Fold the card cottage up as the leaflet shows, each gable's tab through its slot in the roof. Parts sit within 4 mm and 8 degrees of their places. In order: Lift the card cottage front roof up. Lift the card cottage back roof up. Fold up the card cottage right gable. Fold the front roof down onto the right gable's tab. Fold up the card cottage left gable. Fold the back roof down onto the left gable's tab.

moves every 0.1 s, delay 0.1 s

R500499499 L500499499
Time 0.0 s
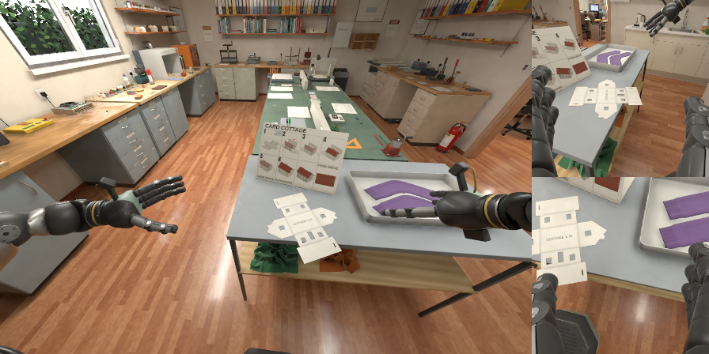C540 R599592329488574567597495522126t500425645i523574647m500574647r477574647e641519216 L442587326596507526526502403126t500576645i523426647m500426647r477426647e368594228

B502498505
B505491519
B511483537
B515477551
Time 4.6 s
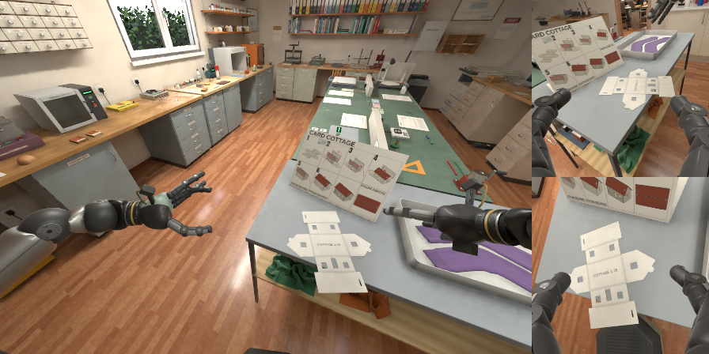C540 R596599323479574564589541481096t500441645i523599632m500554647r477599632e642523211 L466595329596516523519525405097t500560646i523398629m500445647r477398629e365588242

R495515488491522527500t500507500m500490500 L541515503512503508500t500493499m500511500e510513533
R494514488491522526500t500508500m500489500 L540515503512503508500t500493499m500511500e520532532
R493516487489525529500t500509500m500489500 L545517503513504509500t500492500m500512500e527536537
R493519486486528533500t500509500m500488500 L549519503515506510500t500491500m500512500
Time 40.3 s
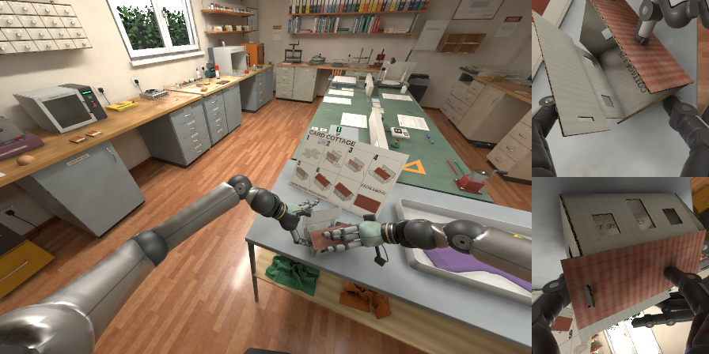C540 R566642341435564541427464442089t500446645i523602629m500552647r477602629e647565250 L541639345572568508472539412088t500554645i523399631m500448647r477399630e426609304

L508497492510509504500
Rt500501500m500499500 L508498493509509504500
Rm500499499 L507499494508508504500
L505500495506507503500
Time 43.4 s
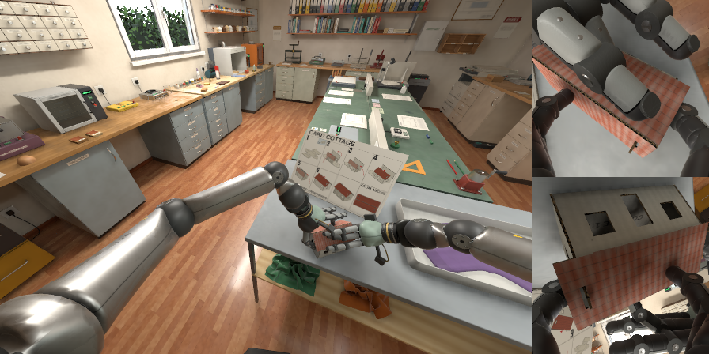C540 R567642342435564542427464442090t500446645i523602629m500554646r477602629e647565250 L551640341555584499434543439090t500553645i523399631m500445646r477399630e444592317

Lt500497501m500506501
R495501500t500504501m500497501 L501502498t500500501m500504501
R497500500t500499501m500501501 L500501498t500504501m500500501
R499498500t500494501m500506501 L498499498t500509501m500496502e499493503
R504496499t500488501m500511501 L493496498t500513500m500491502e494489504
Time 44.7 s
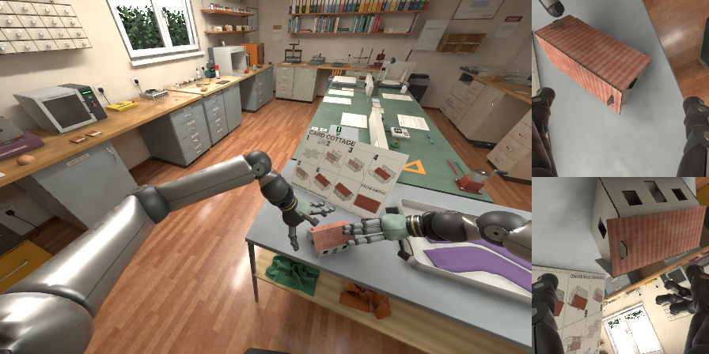C540 R582631342435564542427464442126t500424645i523602629m500574647r477602629e649561241 L536630338554584499433542439126t500576645i523399630m500426647r477399630e428581319

R523480491 L483481481e481481501
R522480490 L484481479e482479501
R521480490 L485482479e485483500
R517484491 L487485482
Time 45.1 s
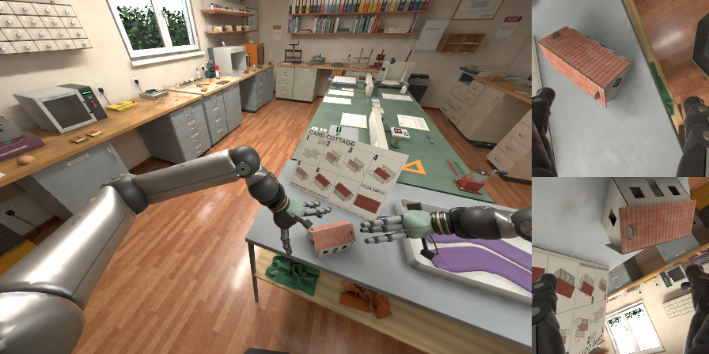C540 R594622338436564542427464442126t500424645i523602629m500574647r477602629e650558233 L529621328554584499433543439126t500576645i523399630m500426647r477399630e419573319

R512488493 L491489487
R506494496 L495494493
hold
R499499500
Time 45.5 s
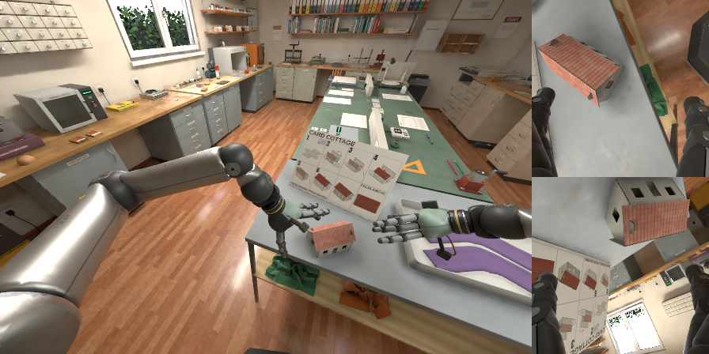C540 R597620337435564542427464442126t500424645i523602629m500574647r477602629e650557231 L528619326554584499433542439126t500576645i523399630m500426647r477399630e417572319

hold
hold
hold
hold
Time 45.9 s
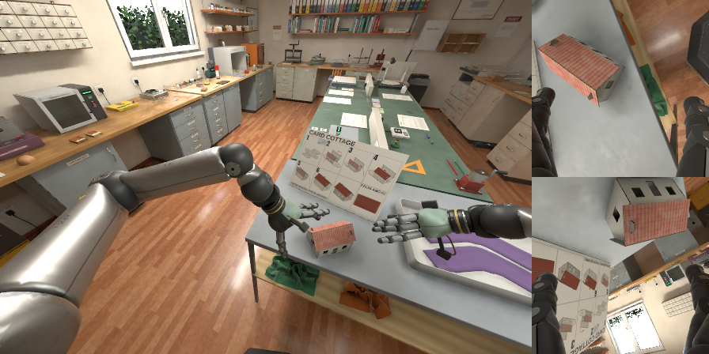C540 R596620337435564542427464442126t500424645i523602629m500574647r477602629e650557231 L528619326554584499433542439126t500576645i523399630m500426647r477399630e417572319

hold
hold
hold
hold
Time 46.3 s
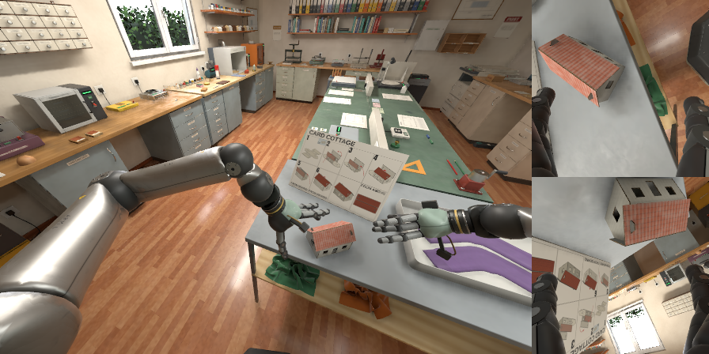C540 R596620337435564542427464442126t500424645i523602629m500574647r477602629e650557231 L528619326554584499433542439126t500576645i523399630m500426647r477399630e417572319

hold
hold
hold
hold
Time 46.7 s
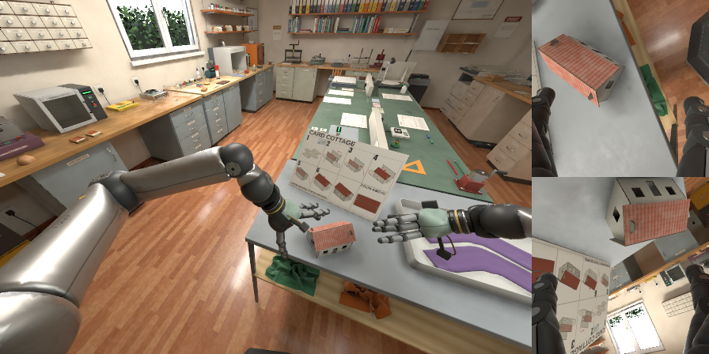C540 R596620337435564542427464442126t500424645i523602629m500574647r477602629e650557231 L528619326554584499433542439126t500576645i523399630m500426647r477399630e417572319

done
